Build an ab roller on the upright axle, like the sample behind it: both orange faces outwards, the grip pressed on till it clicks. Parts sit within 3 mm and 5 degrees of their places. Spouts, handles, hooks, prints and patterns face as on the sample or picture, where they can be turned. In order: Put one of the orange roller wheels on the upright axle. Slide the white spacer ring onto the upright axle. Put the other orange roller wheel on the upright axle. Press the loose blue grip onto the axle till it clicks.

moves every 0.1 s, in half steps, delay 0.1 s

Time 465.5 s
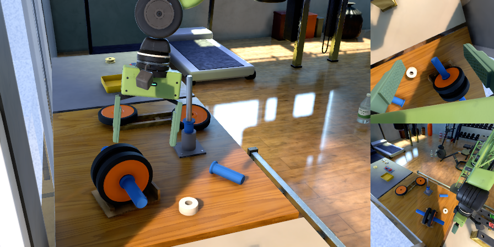C527 R481599419488597478403485484104e578470461

hold
R500494500
R500486500
R500472500
R500460500
R500460500
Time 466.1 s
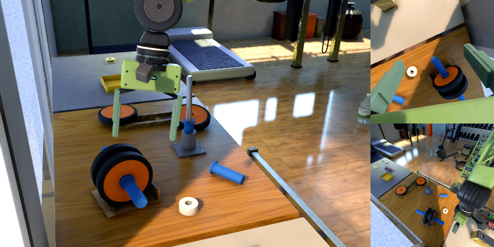C527 R481594419488597478402485484104e580468461

R500468500
R500482500
hold
hold
hold
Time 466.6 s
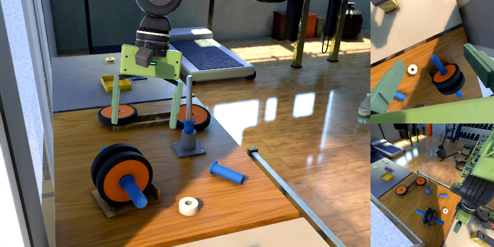C527 R481589419488597478403485484104e582466462

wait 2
B500498501
B500494502
B500489504
B500485506
B500481508
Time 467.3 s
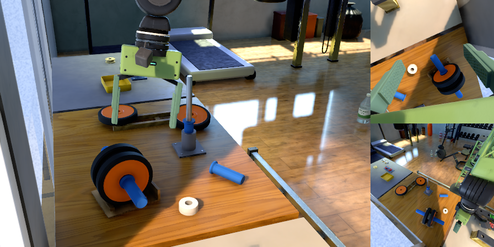C527 R481589420488597478403485483104e582466463

B500477509
B500473510
B499469512
B499465513
B499462515
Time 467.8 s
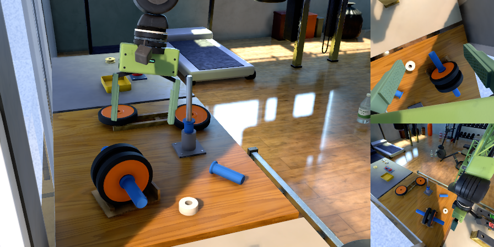C527 R480589425489597478403485479104e578466474

B498458516
B497454518
B497451519
B496448520
B494445521
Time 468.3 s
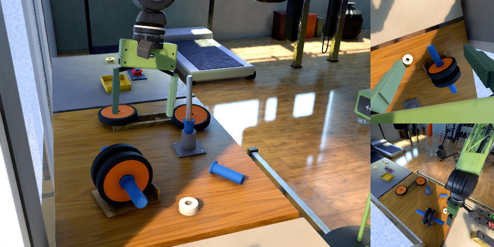C527 R479589433491597477405485474104e575466486

B493441522
B492439523
B491437524
B490434525
B488432525
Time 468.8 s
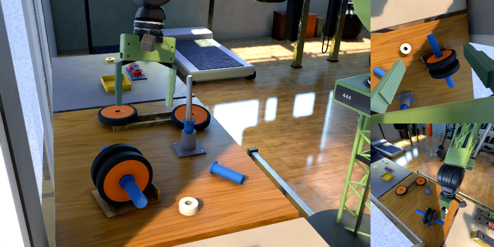C527 R479589445492597477407485466104e570466506

B485431526
B484430527
B483429527
B481428527
B479428528
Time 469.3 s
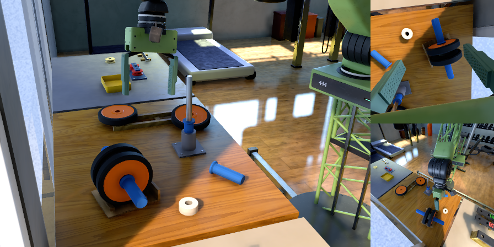C527 R480589464495597476412485456104e563466537

B477428528
B476428528
B475428528
B473429528
B471431527
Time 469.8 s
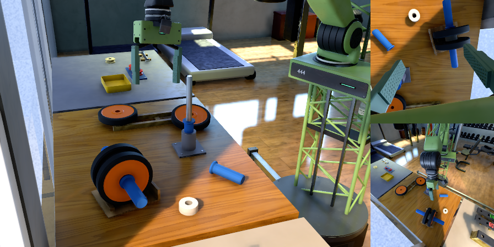C527 R483589481497597476416485448104e560466559

B470432527
B470434527
B470436526
B469439525
B468441525
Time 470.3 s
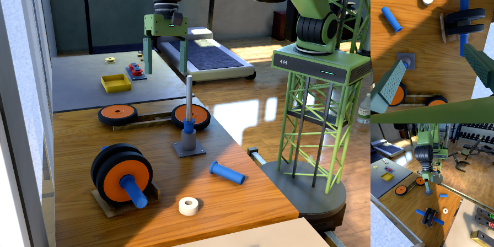C527 R489589503500597476422485439104e556466592

B468443525
B469446524
B469449522
B470452521
B471455520
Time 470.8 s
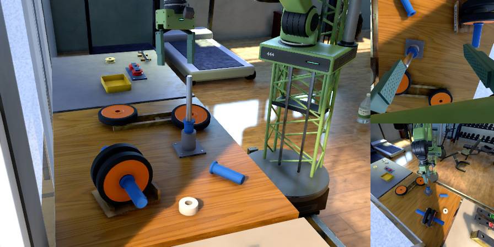C527 R495589522502597476428485432104e555466616

B472459519
B473462518
B474465517
B476468515
B479471514
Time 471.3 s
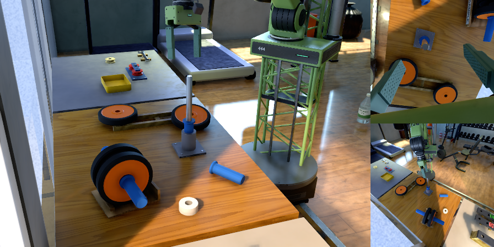C527 R501589538504597476433485427104e554466635

B481475512
B482478511
B485481509
B487484508
B490488506
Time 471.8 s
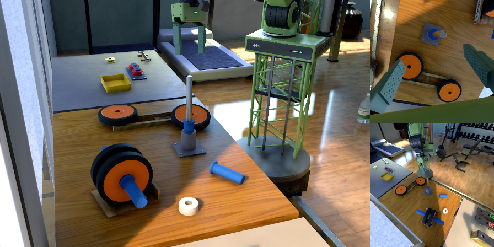C527 R505589547505597476436485425104e554466644

B492491505
B495495503
R501500498 B498497501
hold
hold
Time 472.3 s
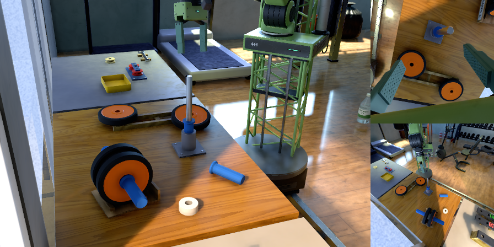C527 R506589550505597476437485424104e554466649

hold
hold
hold
hold
R498504503503498502500
R494508508506494505500
